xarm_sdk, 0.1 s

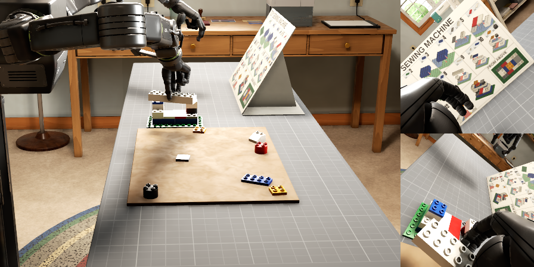R 419 -26 116, -1 -1 -100, 36 93 -2, 26, tips 13 19 104, 19 58 105, 5 57 105, -8 36 47, -18 35 43. L 483 339 202, 0 0 -100, -100 1 0, 44, tips 13 -11 104, 20 -67 105, 5 -67 105, -9 -34 55, -18 -32 50. Base. Camera 392 -1668 565, 6 94 -32, 100 -6 0
right.set_servo_cartesian([418.9, -26.4, 115.6, -179.1, -0.2, 158.7])
right.set_gripper_position(272)
right.move_thumb(13.1, 19.2, 104.4)
right.move_index(19.0, 57.6, 105.3)
right.move_middle(5.4, 57.4, 105.2)
right.move_ring(-8.1, 35.8, 46.7)
right.move_little(-18.3, 35.0, 42.5)
left.set_servo_cartesian([483.2, 339.5, 202.4, 180.0, -0.2, -90.3])
left.set_gripper_position(460)
left.move_thumb(13.2, -11.0, 104.2)
left.move_index(20.2, -67.1, 105.5)
left.move_middle(5.4, -67.3, 105.1)
left.move_ring(-8.6, -34.1, 55.3)
left.move_little(-17.9, -32.4, 49.6)
base.move(0.0, 0.0, 0.0)

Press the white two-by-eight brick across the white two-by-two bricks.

right.set_servo_cartesian([424.7, 45.7, 114.0, -180.1, -0.3, 172.4])
right.set_gripper_position(115)
right.move_thumb(15.7, 47.4, 94.0)
right.move_index(17.7, 43.0, 100.9)
right.move_middle(4.5, 43.1, 99.8)
right.move_ring(-8.2, 35.5, 46.9)
right.move_little(-17.8, 34.5, 43.3)
left.set_servo_cartesian([483.2, 339.9, 202.3, 180.0, -0.3, -90.3])
left.set_gripper_position(462)
left.move_thumb(13.1, -11.1, 104.2)
left.move_index(20.1, -67.5, 105.5)
left.move_middle(5.4, -67.4, 105.1)
left.move_ring(-8.7, -34.2, 54.9)
left.move_little(-17.6, -32.5, 49.0)
